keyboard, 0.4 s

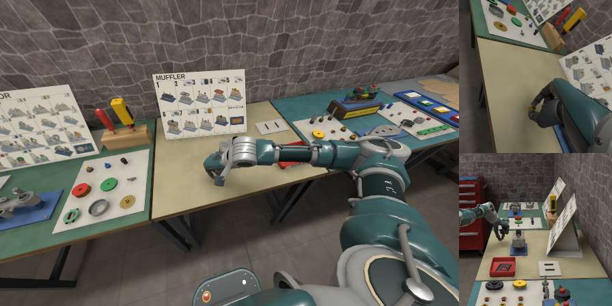R -57 512 322, -1 100 -1, -85 0 52, 1, tips 14 35 124, 16 57 125, 7 44 69, -10 41 61, -21 40 56. Base. Head -16 49. Camera 547, 0 75 66, 100 0 0

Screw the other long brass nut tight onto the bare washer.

> d10 r42 w32 q13 x1 thumb 1 0 -1 middle 0 0 -3 ring 0 0 -3 little -1 0 -2
